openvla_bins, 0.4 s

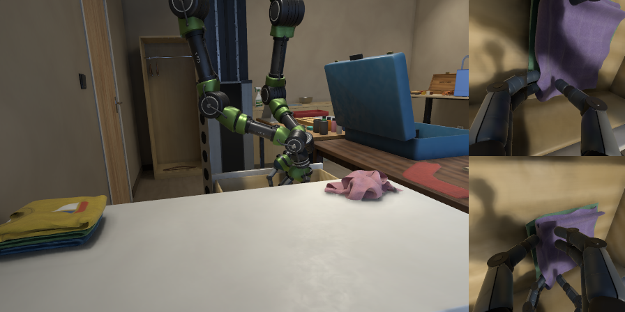R 209 170 1163, -37 91 21, -91 -30 -29, 23, tips 0 -20 146, 12 19 147, -12 19 147. L 183 144 1278, -26 96 7, -93 -23 -29, 23, tips 0 21 145, 12 -19 146, -12 -19 147. Base. Camera 1149, -4 -97 -24

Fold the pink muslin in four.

139 124 130 130 126 127 48 128 128 128 128 128 128 128 128 128 139 125 131 128 130 129 45 128 128 128 128 129 128 128 129 128 128 128 128
